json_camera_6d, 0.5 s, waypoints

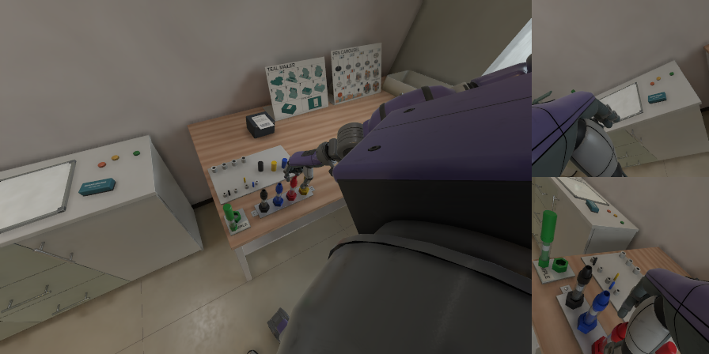R 99 16 590, -6 69 72, -84 -42 33, 22, tips 15 21 125, 15 73 126, 6 43 70, -10 40 66. L -468 72 113, 0 64 77, 71 54 -45, 96, tips 15 12 123, 21 -106 124, 4 -106 125, -13 -107 122. Base. Head -45 50. Camera 577, 0 -64 -77
{"right": {"position": [0.099, 0.016, 0.590], "rotation": [-0.534, 0.585, -0.611, -0.844, -0.420, 0.335], "gripper": 0.022, "thumb": [0.015, 0.021, 0.125], "index": [0.015, 0.073, 0.126], "middle": [0.006, 0.043, 0.070], "ring": [-0.010, 0.040, 0.066]}, "left": {"position": [-0.468, 0.072, 0.113], "rotation": [0.707, -0.543, 0.453, 0.707, 0.542, -0.453], "gripper": 0.096, "thumb": [0.015, 0.012, 0.123], "index": [0.021, -0.106, 0.124], "middle": [0.004, -0.106, 0.125], "ring": [-0.013, -0.107, 0.122]}, "base": [0.000, 0.000, 0.000], "head": [-0.785, 0.873]}

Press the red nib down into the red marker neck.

{"right": {"position": [0.102, 0.026, 0.600], "rotation": [-0.536, 0.576, -0.617, -0.842, -0.411, 0.348], "gripper": 0.023, "thumb": [0.015, 0.021, 0.125], "index": [0.015, 0.073, 0.126], "middle": [0.006, 0.046, 0.081], "ring": [-0.010, 0.040, 0.065]}, "left": {"position": [-0.468, 0.070, 0.114], "rotation": [0.707, -0.542, 0.454, 0.707, 0.542, -0.453], "gripper": 0.096, "thumb": [0.015, 0.012, 0.123], "index": [0.021, -0.106, 0.124], "middle": [0.004, -0.106, 0.125], "ring": [-0.013, -0.107, 0.122]}, "base": [0.000, 0.000, 0.000], "head": [-0.785, 0.873]}
